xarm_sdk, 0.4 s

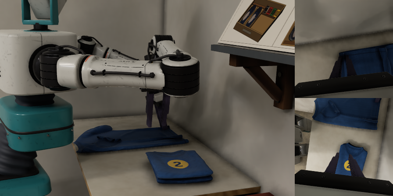R 391 -161 158, 4 17 -99, 98 -22 0, 38. L 647 181 17, 26 -7 -96, -23 -97 1, 16. Base. Camera -223 -1137 489, 50 84 -21, 86 -51 2
right.set_servo_cartesian([391.3, -161.4, 158.2, 179.7, -9.9, 77.3])
right.set_gripper_position(255)
left.set_servo_cartesian([646.8, 180.7, 16.7, 179.6, -15.5, -13.1])
left.set_gripper_position(103)
base.move(0.0, 0.0, 0.0)

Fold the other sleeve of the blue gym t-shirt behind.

right.set_servo_cartesian([391.8, -161.2, 158.0, 179.8, -9.9, 77.3])
left.set_servo_cartesian([644.2, 174.7, 11.3, 179.6, -15.6, -13.2])
left.set_gripper_position(50)
